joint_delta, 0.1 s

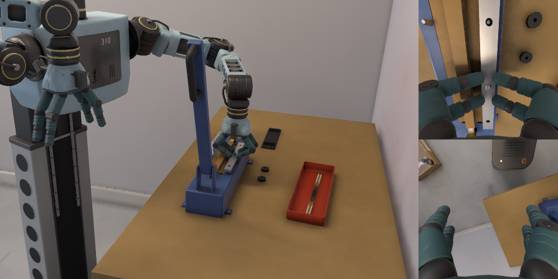R joints -3 119 24 132 -55 84 137, 329 -261 304, 0 0 -100, 0 100 0, 112, tips 19 -66 131, 19 66 131, -19 66 131, -19 -66 131. L joints 58 63 -72 115 -107 86 70, 417 252 75, 0 0 -100, 94 33 0, 9, tips 19 13 109, 19 -12 109, -19 -12 109, -19 13 109. Torso joints 706. Base. Camera 1034 -813 640, -51 77 -38, 82 57 3

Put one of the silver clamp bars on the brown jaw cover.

L494498497496493493499491t500497498i500506496m500505497r500495497
